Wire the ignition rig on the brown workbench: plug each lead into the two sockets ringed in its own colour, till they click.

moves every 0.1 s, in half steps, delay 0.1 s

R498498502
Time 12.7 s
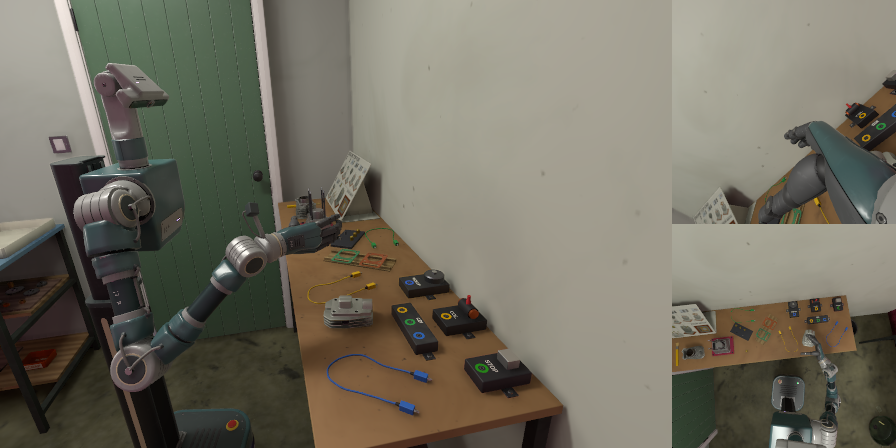C520 R479581475522498597597496477096t515488623i521606624m504606625r487607622l472604602e385637411

Rm500498500
Ri498500500m500481499r500489501l500498501
Ri496500500m500456485r500458494l502476507
Ri495500500m502445462r502437467l506446496
R498500504m502460457r503450448l507439468
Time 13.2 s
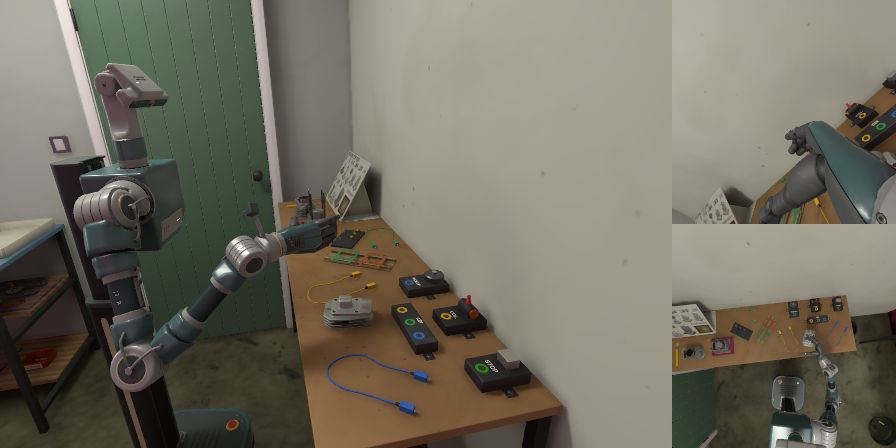C520 R479581475522498597597496477080t515488623i517606624m504560609r488562613l474576609e385637411

Ri498500500m502483470l505462455
Rm501496487l501489465
Rm500499494l500500486
Rm500500495r500501495l501500495
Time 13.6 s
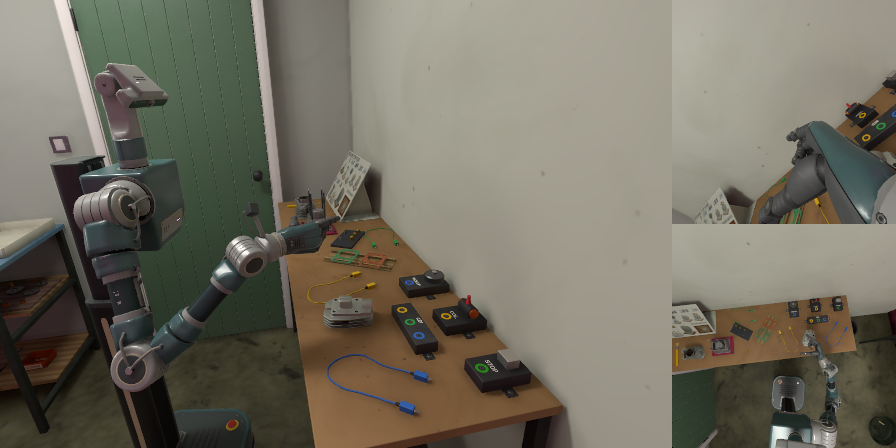C520 R479581475522498597597496477072t515488623i515605624m506543578r490539571l478538563e385638412

Rl501501497 B503504503
Rr500500498l501500499 B510513511
Rr500500499l500501499 B519525521
B526537530
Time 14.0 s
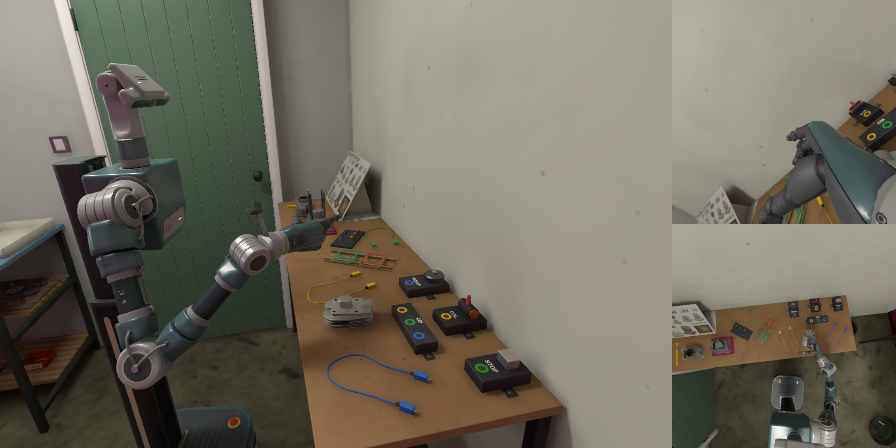C520 R483581484519497598598496480072t515488623i515606624m506544574r490540567l479538561e391638418

B531544536
B533547538
B532544536
B527538531
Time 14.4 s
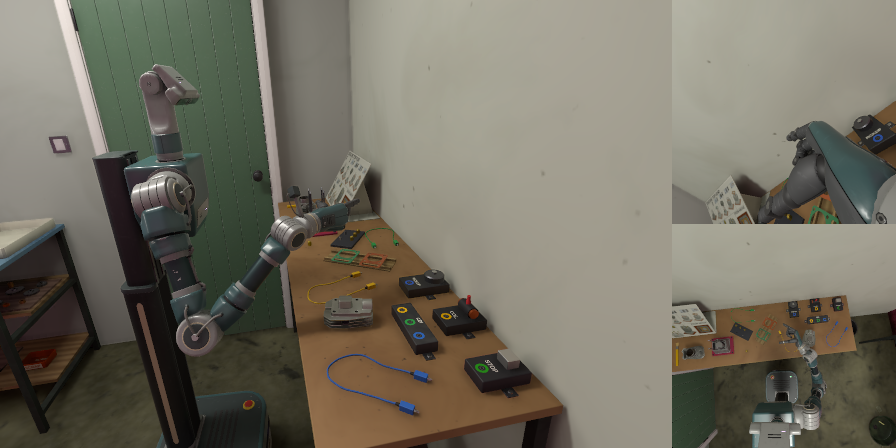C520 R497581520508498600600497492072t515488623i515606624m506544574r490540566l479539560e412638443

B520528524
B512516514
hold
hold
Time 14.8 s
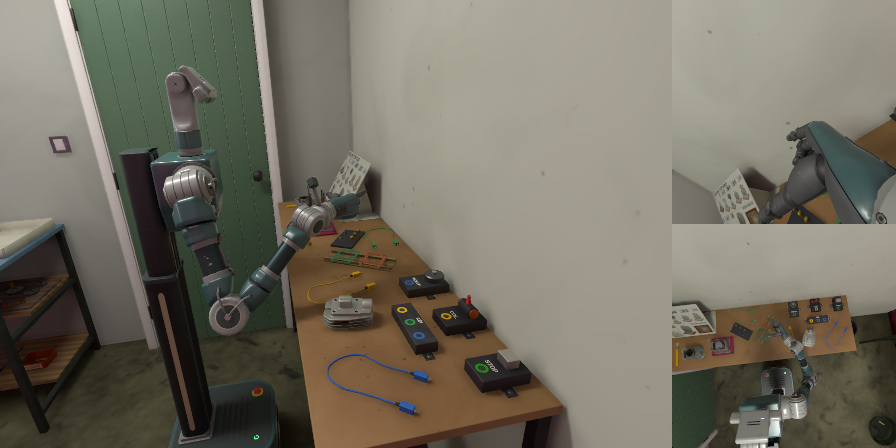C520 R501581536503498600600496497072t515488623i515606624m506544574r490540566l479539560e420638454

hold
hold
hold
hold
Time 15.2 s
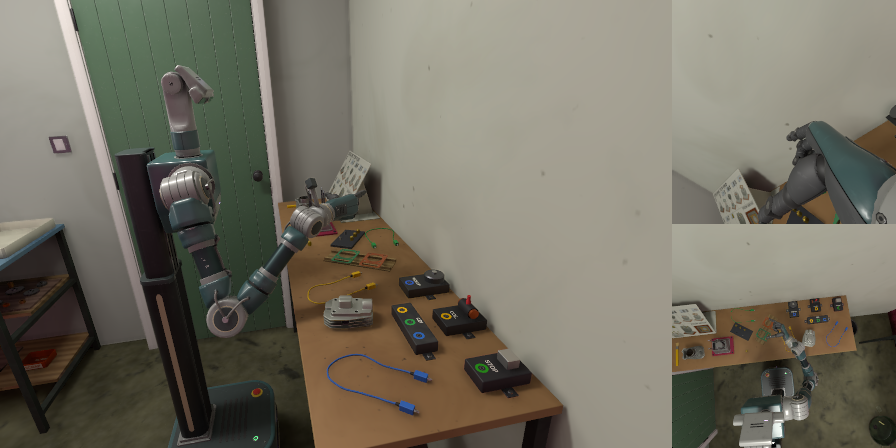C520 R500581534504497600600496496072t515488623i515606624m506544574r490540566l479539560e420638454

hold
hold
hold
R498498504
R496494504504498502500
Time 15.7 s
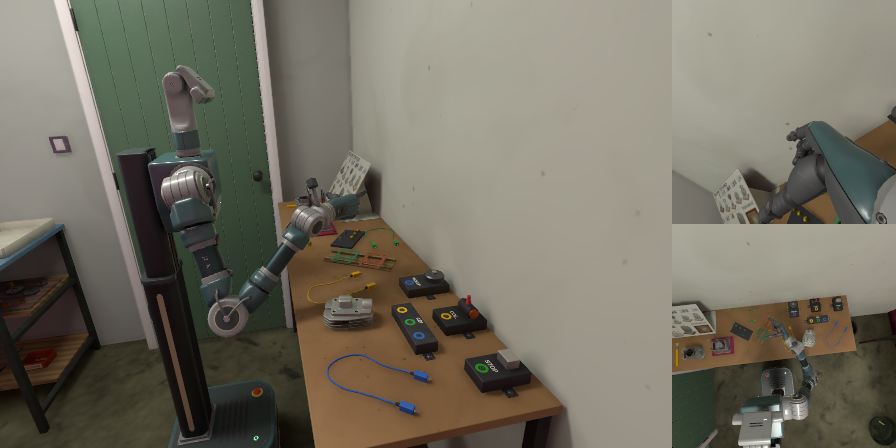C520 R500581534504497600600496496072t515488623i515606624m506544574r490540566l479539560e420638454

R494488505510498505500e502498496
R492480505515496507500e502496494
R490474505521494510500e504496494
R489468507527492512500e507496493
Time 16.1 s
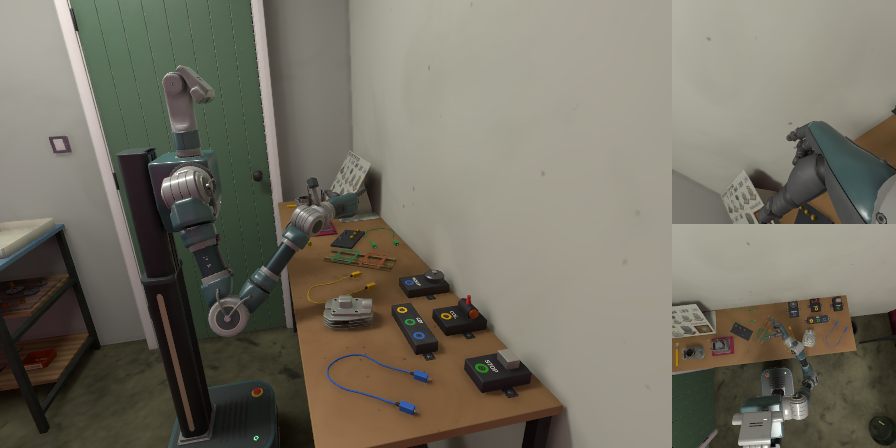C520 R499577535501489599600501499072t515488623i515606624m506544574r490540566l479539560e420637453

R487462507531488517500e509494493
R488456505537486519500e509492493
R486452503542484524500e509492491
R486450499546482528500e509492489
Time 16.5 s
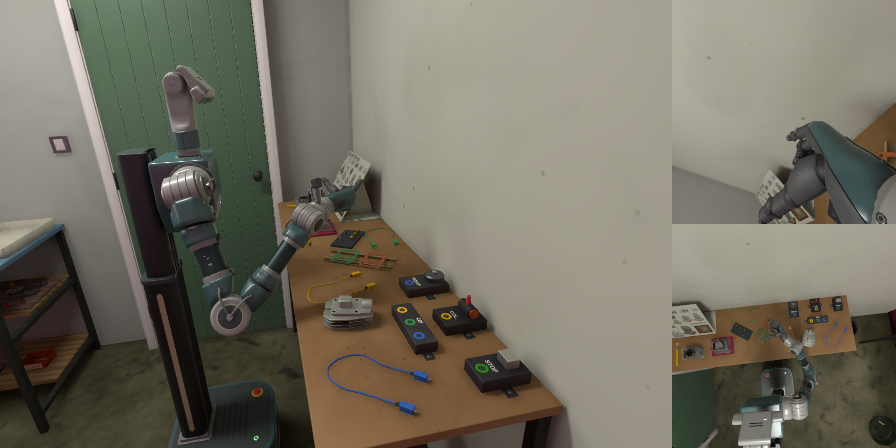C520 R497568536496464593599513510072t515488623i515606624m506544574r490540566l479539560e422636452

R486448495550478532500e511492489
R489448491553474537500e511490487
R491448487557472539500e513488487
R496450482559468543500e513488485
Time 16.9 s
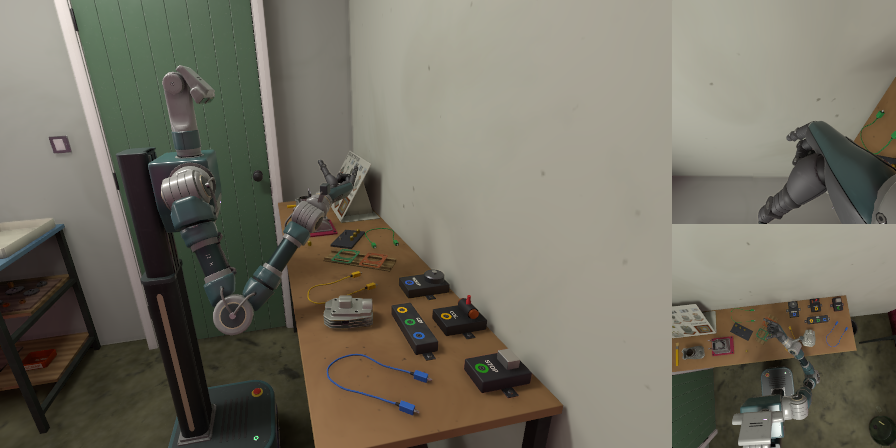C520 R495555533495430571589529535072t515488623i515606624m506544574r490540566l479539560e425634450

R500454480562464547500e515488485
R504458476564462549500e515486485
R510466473566458554500e515486485
R516474471568456556500e515486485
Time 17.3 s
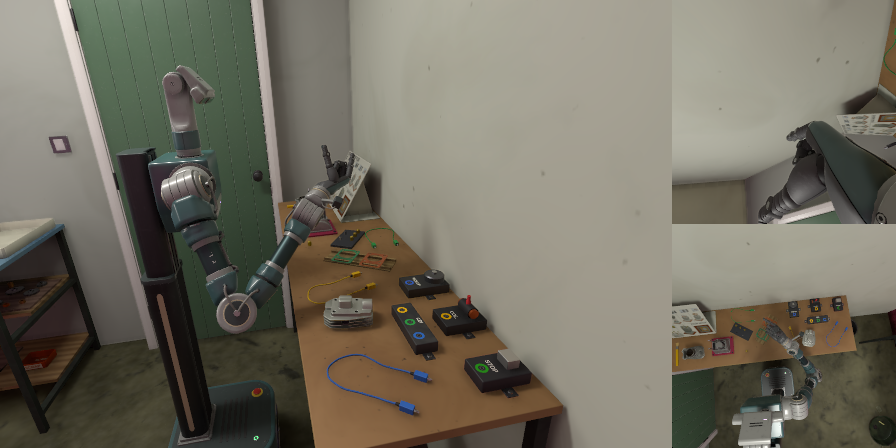C520 R497545526511405531562531572072t515488623i515606624m506544574r490540566l479539560e428631447

R520482472569454558500e515486487
R526492474571452560500e513486489
R532504477573450560500e513488491
R536516479575450560500e513488491
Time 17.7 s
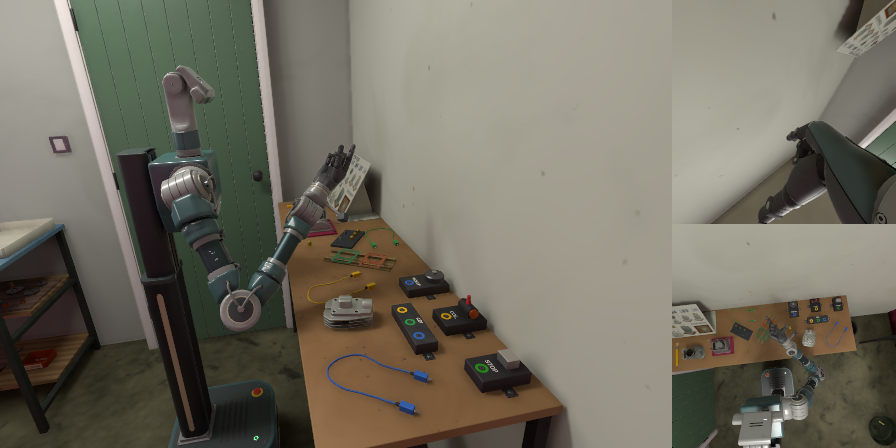C520 R504543517549413491522502598072t515488623i515606624m506544574r490540566l479539560e432628444

R538526481577452563500e513486487
R535534485577456563500e513484487
R533544491577458563500e511484485
R531552493579462561500e511482485
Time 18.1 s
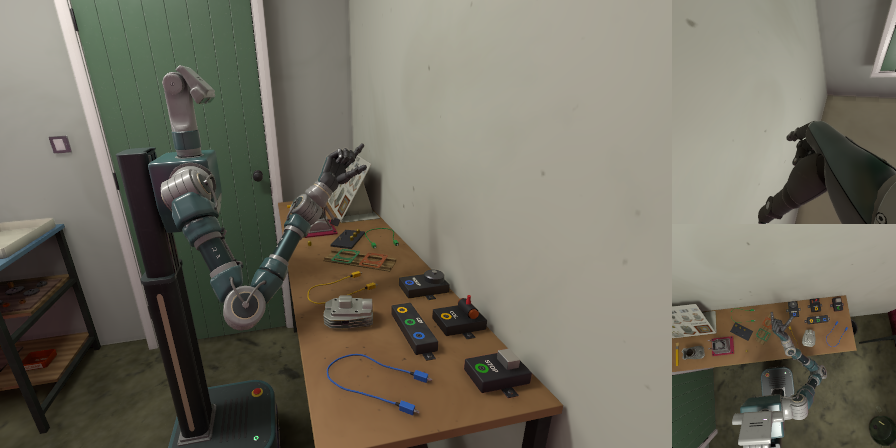C520 R514551513587457477499450587072t515488623i515606624m506544574r490540566l479539560e435624441

R529558494581466561500e511482485
R524564498579472559500e511482485
R518568499577478559500e511480485
R512570497578486557500e509480485
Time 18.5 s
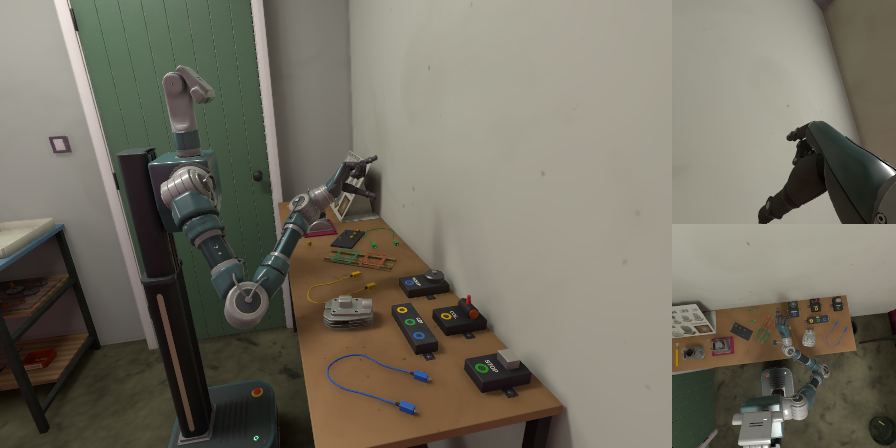C520 R521567512599511491514411543072t515488623i515606624m506544574r490540566l479539560e437620438

R506570495576492554500e509480485
R502570494572498552500e509482487
R499568494566504550500e509482487
R493566491562510547500e509482487
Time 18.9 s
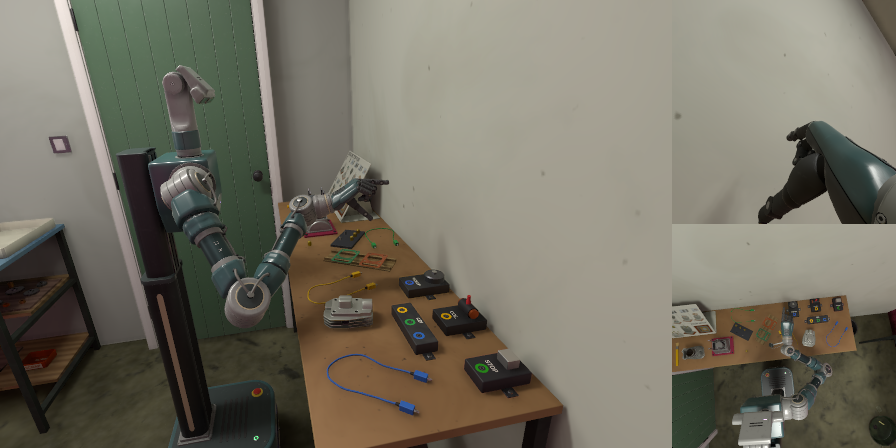C520 R523584511586548514550413493072t515488623i515606624m506544574r490540566l479539560e439616435

R489564487559516543500e507482487
R485562485553520540500e507482489
R483558483547522536500e507484489
R482554480543524534500e505484488
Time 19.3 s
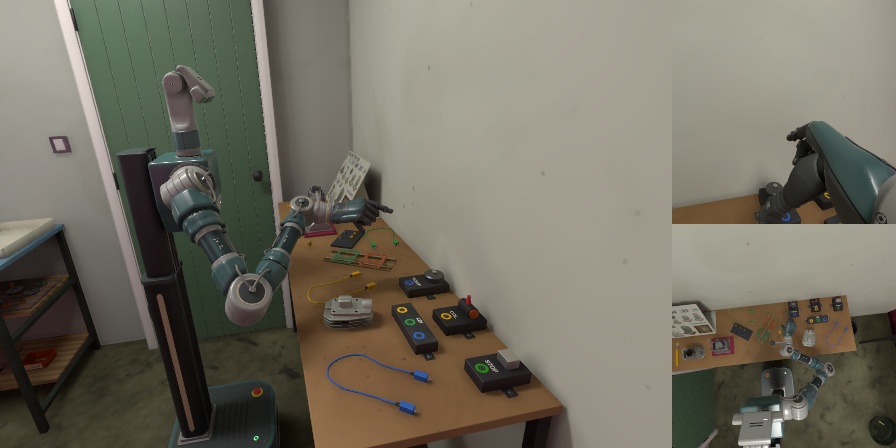C520 R520599509571564530569445454072t515488623i515606624m506544574r490540566l479539560e440613433

R480548480538526531500e505486490
R478542480532528527500e505486492
R478540480526526522500e505488492
R480534480522526520500e505488490
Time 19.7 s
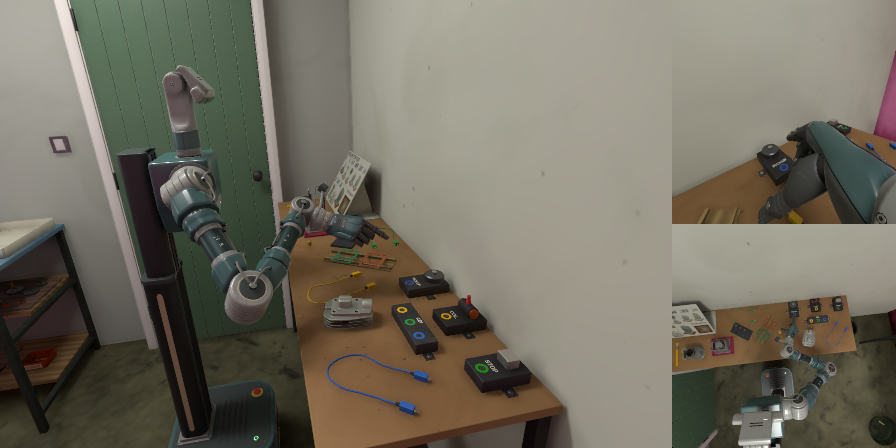C520 R516610504563569536566476429072t515488623i515606624m506544574r490540566l479539560e441610431

R480530480519524518500e502490494
R481524482515520515500e500490494
R483520487511518513500e502492494
R487514489507514509500e502494496
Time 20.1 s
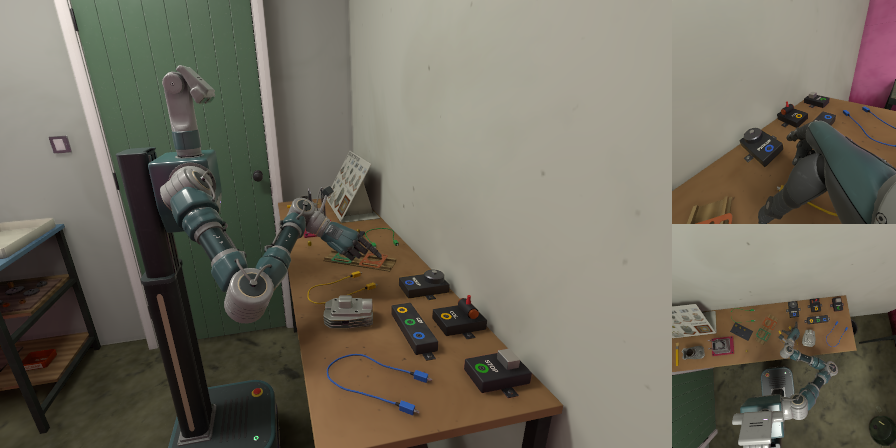C520 R512617500560572535555494417072t515488623i515606624m506544574r490540566l479539560e442609430

R489510491505510506500e498496496
R490506495504508504500e500496496
R494502500
hold
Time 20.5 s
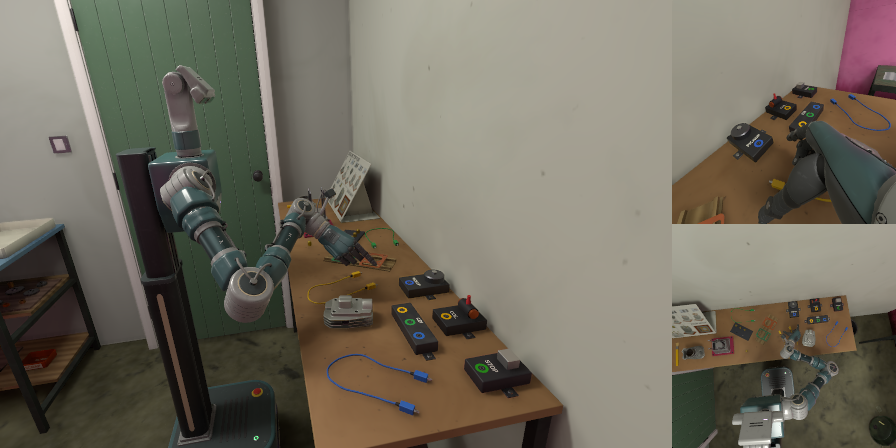C520 R510619498560573533549500413072t515488623i515606624m506544574r490540566l479539560e442608430

R498498500500500500500
hold
R498500502
hold
hold
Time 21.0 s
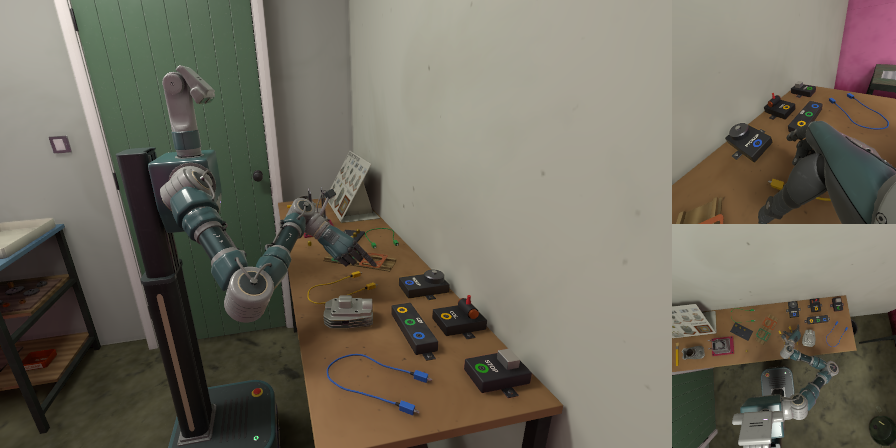C520 R510619498560573533549500413072t515488623i515606624m506544574r490540566l479539560e442608429

R496498504
hold
hold
hold
R494512501t500504501i500496501
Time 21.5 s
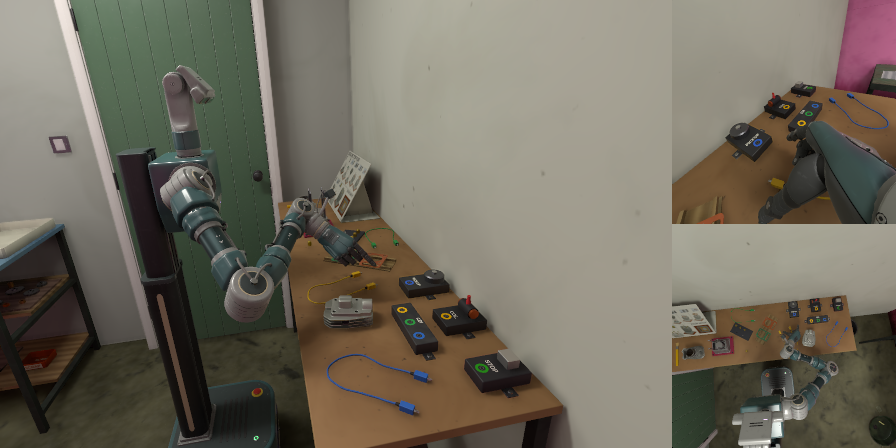C520 R510619498560573533549500413072t515488623i515606624m506544574r490540566l479539560e442608430

R490528501t500510501i500491501
R486548499t500511501i500489501
R484562499t500513500i500487500
R488560499t500512500i500487500e477510492
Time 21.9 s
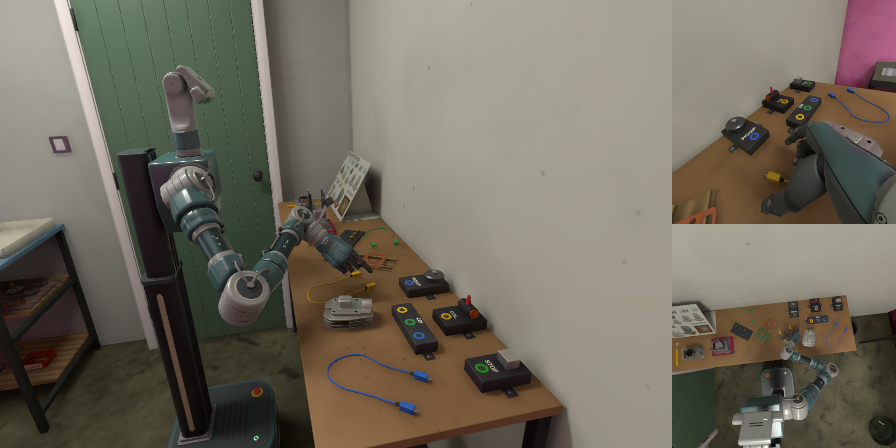C520 R508629498560573533549500413053t515500624i515592625m506544574r490540566l479539560e437611428

R498550502t500512500i500487500e486506495
R506538502t500513500i500487500
R510526503t500512500i500488500
R510514503t500510500i500495500
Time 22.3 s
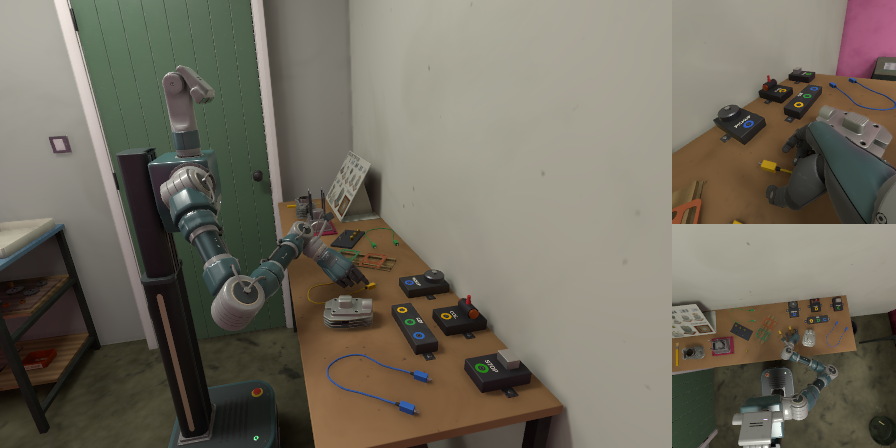C520 R509638498560573533549500413029t515516624i515576625m506544574r490540566l479539560e435613428

R504506504t500507500i500496500
Rt500502500i500497500
R498498502t500499500i500499500
Rt500504499i500495499r500500499l500500499
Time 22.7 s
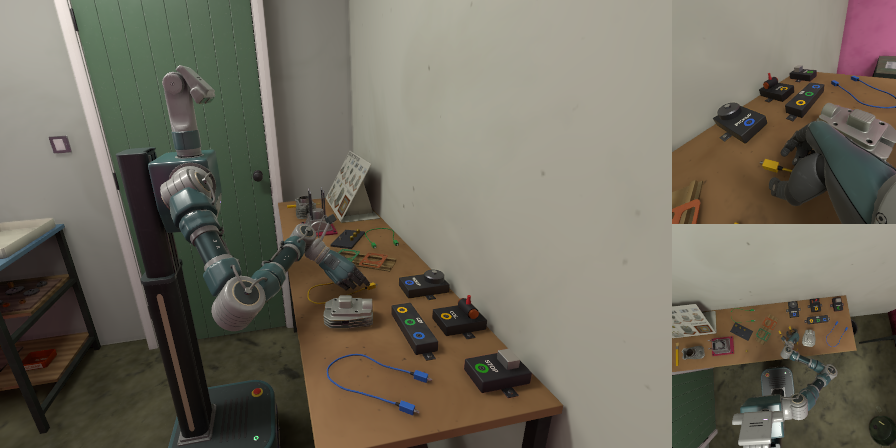C520 R510639498560573533549500413022t515521624i516572625m506544574r490540566l479539560e435613429

Rt500502500i499499500r500500499
Rt500505499i500496499
Rt501510498i501490498m500500497r500500498l500501498
Rt500501500i500499500m500500501r500500501l500500501
Rt500505500i500496500m500500499r500500499l500500499
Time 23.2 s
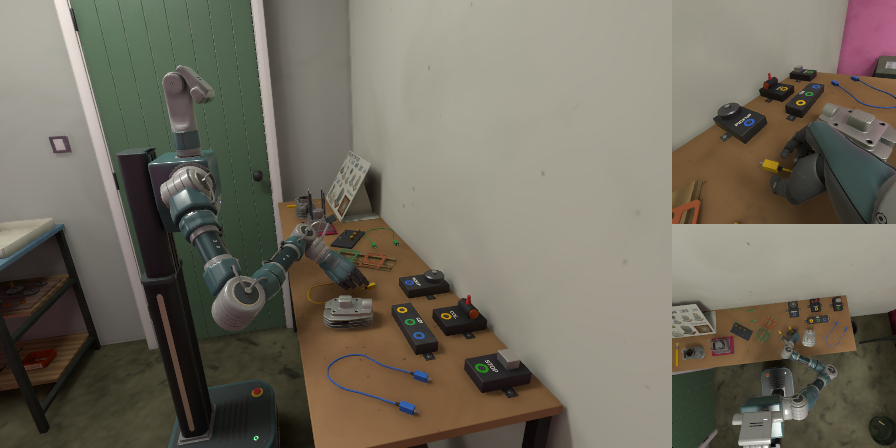C520 R510639498560573533549500413010t516529623i516564624m506543572r490540565l479539558e435613429

R498498500t499494501i499506501m500500502r500500501l500500501
Ri499504501
hold
hold
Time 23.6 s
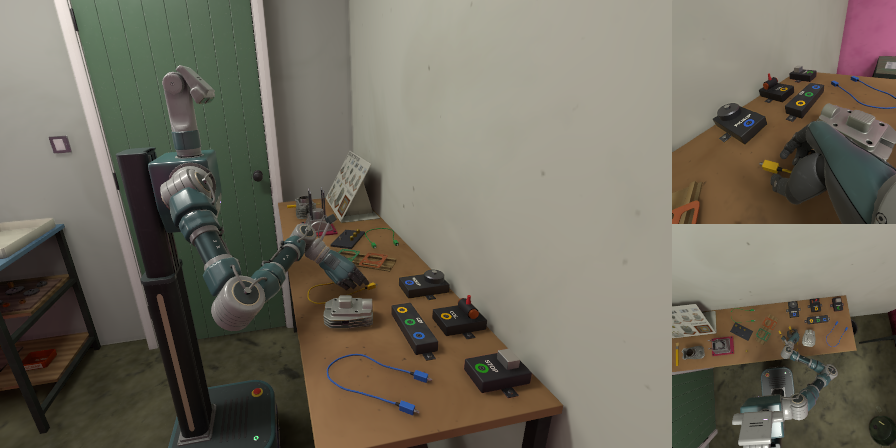C520 R510639498560573533549500413017t515525624i515569625m506543574r490540566l478539559e435613429

R506502502t500502500i500498500
R514508503500502500500t501505500i501495499m500500499
R518512501t500501500i500498500m500501500
R516516499t500503499i500496499m500500499
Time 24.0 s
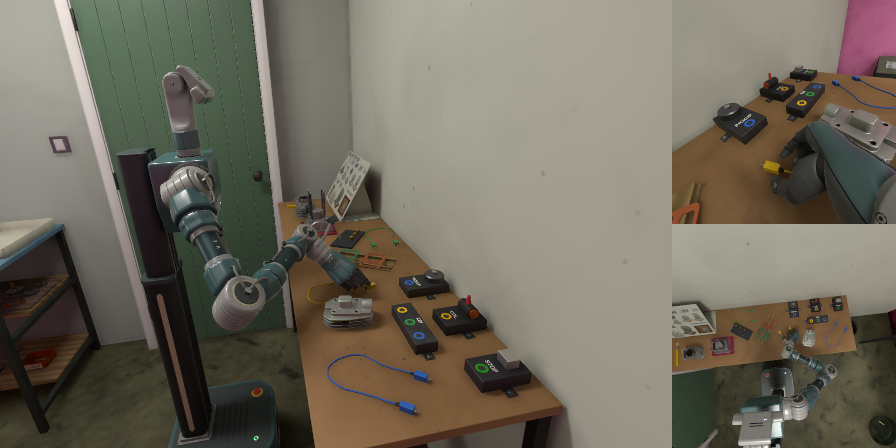C520 R512640498560573533548500412014t515527624i516567625m506543574r490540566l478539559e436614430

R510516499t500499500i499501500m500500501
R502516500
R498512500
R498508500
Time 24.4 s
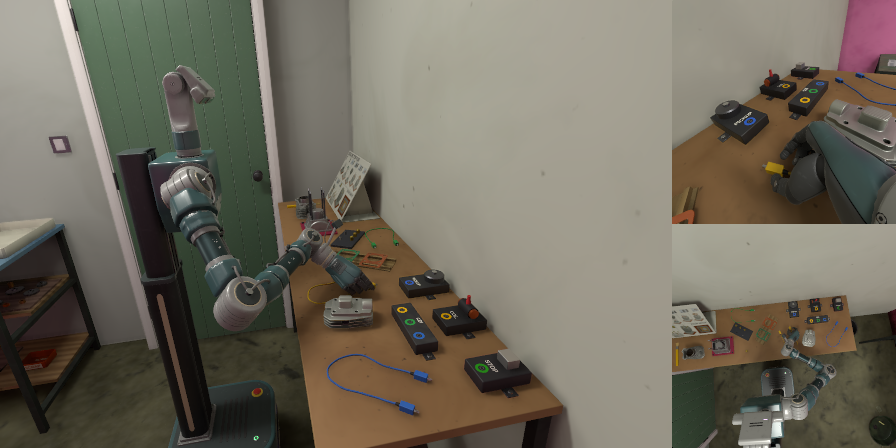C520 R514644497560573533548500412014t515527624i515567625m506543574r490540566l478539559e435615430

hold
hold
R498502502t500502500i501498500m500500499
R498504502t500505499i501496499m500500497r500500498l501500498
Ri501495499r500500497
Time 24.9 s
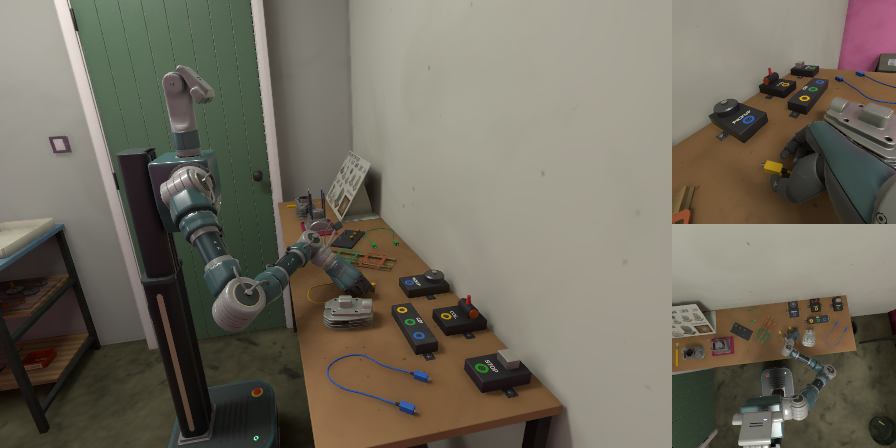C520 R514645497560573533548500412013t516527624i516566625m506544573r490540565l479539559e435615430

R500504502t499505499i500496499m500500497l501500497
R500504500500502500500i500497500m500500497r500500497
R498502500m500500497r500500497l500500498
Rt499501500i499500500m500500497r500500497l500500498
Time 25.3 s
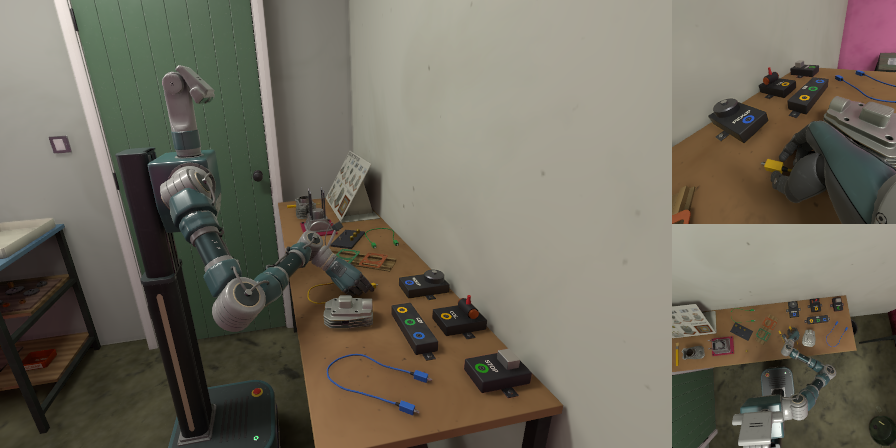C520 R514645497560573533547500412007t517531623i516562624m506544569r490540561l479539556e435615431

Rm500500497r500501498l500501498
Rt499506499i500496499m500500499l500501499
R498498502t500512497i502490497m500500499
Rt500515496i502487496m500501498r499501498l500501499
Rt500510497i502490497l500501498
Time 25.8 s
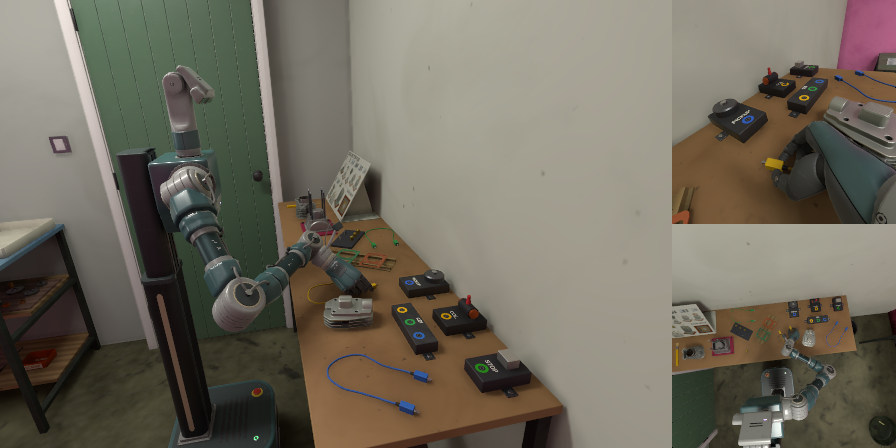C520 R514645497560573533547500412002t516535623i516560624m507544567r490541560l479540554e435615431

Rt500504499i500495499m500500497r500501498
Rt500502500i500497500m500501498r500501498l500501498
Ri500497499
R498498502t500504499i501495499r500501499
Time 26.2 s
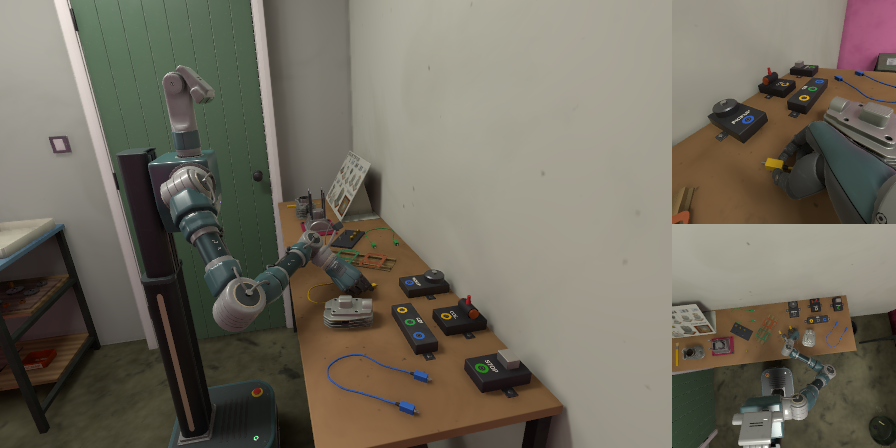C520 R514645497560573533547500412003t516534623i516560624m507545564r490542557l478542551e435615431

Rt500505499
hold
Ri500494499
R498490502500498500500e506488495
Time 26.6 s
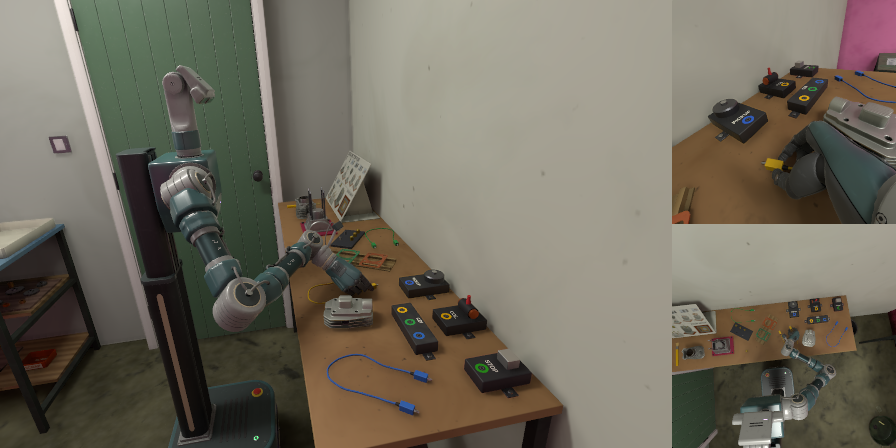C520 R514645497560573533547500412003t516535624i516560625m507545563r490543556l478542551e435615431

R498474502498496502500
R500462500493492507500t501506498
R504460498491486513500i501494498
R511460493487480517500m500499500l501499501
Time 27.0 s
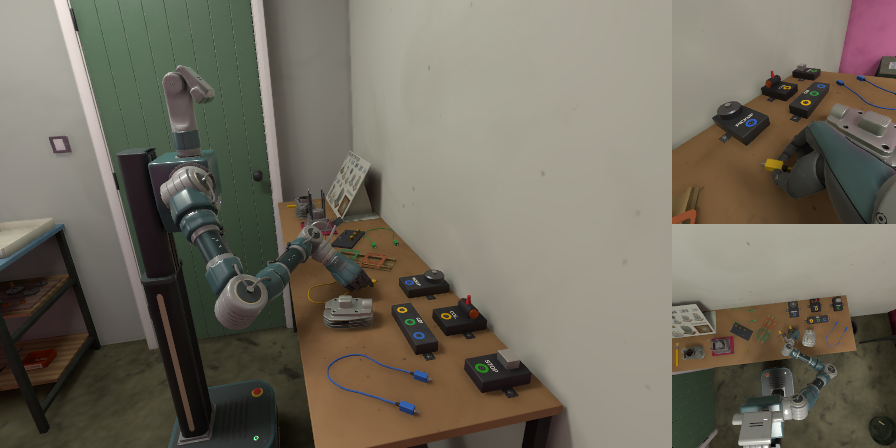C520 R514639497555576533551500414003t516535624i516560625m507545563r490543556l478542551e438611429

R515460487484476521500t500506499m500499501
R522464480482476521500r500500501
R526472476482476521500
R530478472480476520500
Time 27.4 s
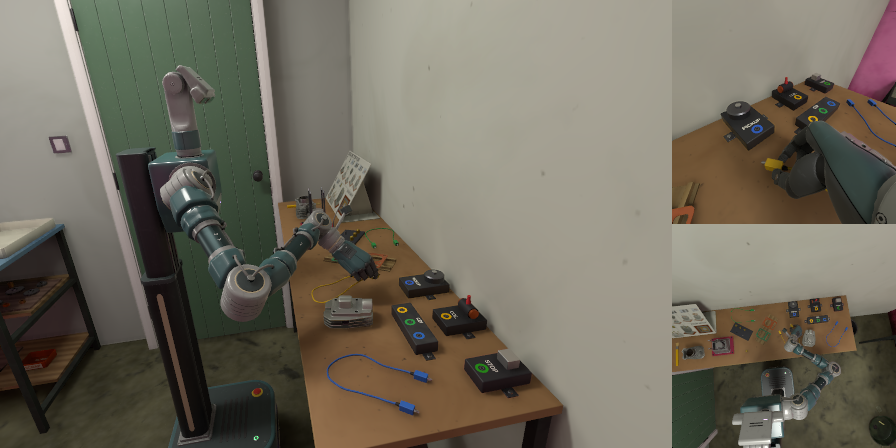C520 R518632493537587531566499425003t516534624i516559625m507544564r490543557l479541552e442602426

R533482471480476518500
R533486471479476516500
R530486472479476514500
R530488472477476514500e518470499
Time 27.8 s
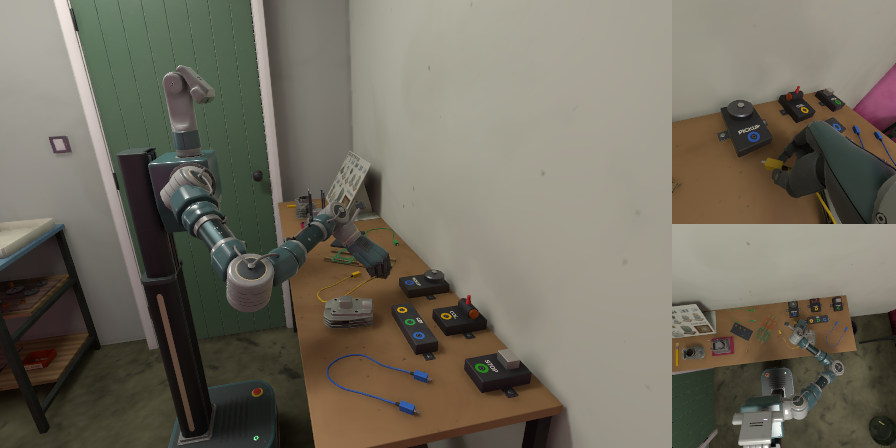C520 R525629486520596522579498438003t516534624i516559625m507544564r490543557l479541552e446596425

R532490473477476514500
R532490473477478512500
R530492472475478512500
R530492472473476510500
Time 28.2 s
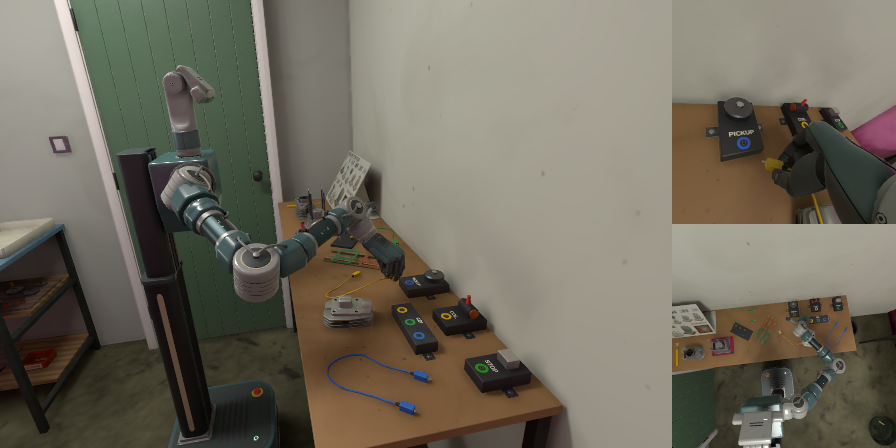C520 R532627479507600507588497453003t516534624i516559625m507544564r490543557l479541552e451591426

R530492474473476508500
R530492474473476508500t501508498i501493498
R530492472473476506500t501509497i501491497m500501499r499500499l500500499
R530492472473476506500t501511497i502490497
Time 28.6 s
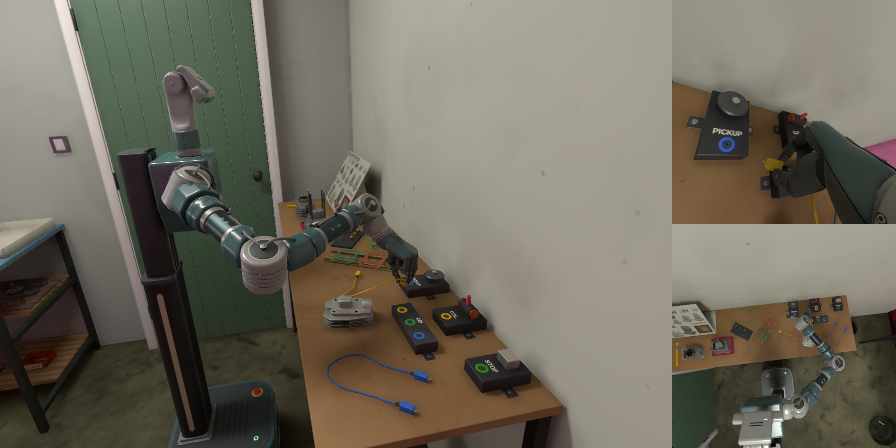C520 R539626472500599487596496471003t517535624i516559625m507544564r490543557l479541552e454588428

R528492472474476504500t501512496i502488496
R528494472472476502500t501513495i502486495r500501499
R528494472472478500500t501514495l500501500
R528494474472478500500
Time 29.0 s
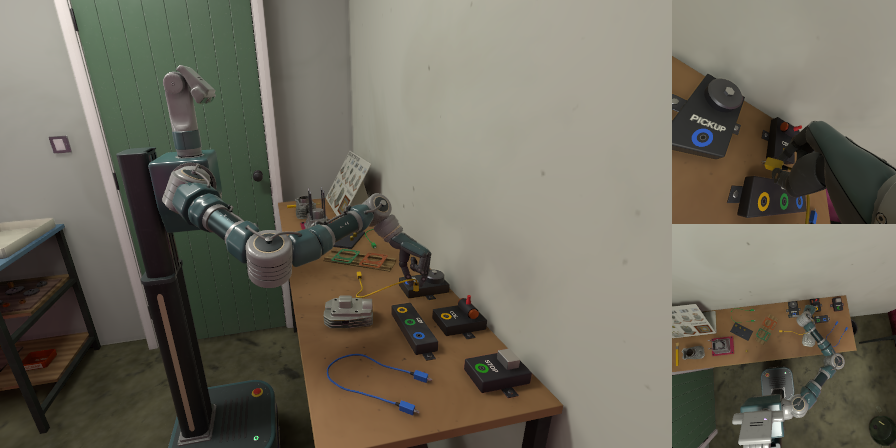C520 R546625465501594467599495490002t517536624i516559625m507545563r490543556l478541551e456585430

R528494472472476500500t500511497i502488496
R527496470472476498500t500509497i502489496
R527496470472476496500t500511497i502488496
R526496472472476494500t500513495i502487495
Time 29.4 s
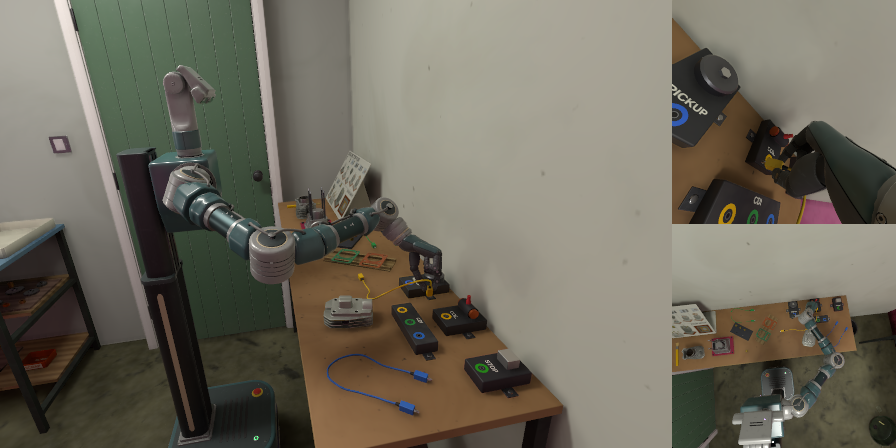C520 R553624458509585448599494508002t517535624i516559625m507545563r490543556l478542551e457584430

R527498470474478494500t500508497i501491497m500500499e495492492
R520506476477480492500t500507498i501493498e495494492
R513516485481482492500t500505499i501495499m500499500
R505520492484486495500m500500501r500500501l501499501
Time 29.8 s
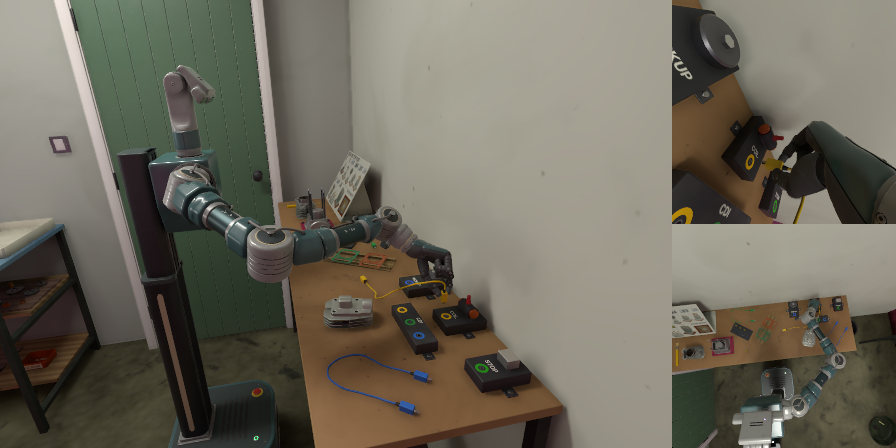C520 R559624451522573436596493526003t517535624i516559625m507545562r490543556l478542551e456583428

R498520496488490497500i501494498
R496516502494494498500m500500501
R498508502498498498500
R498504502
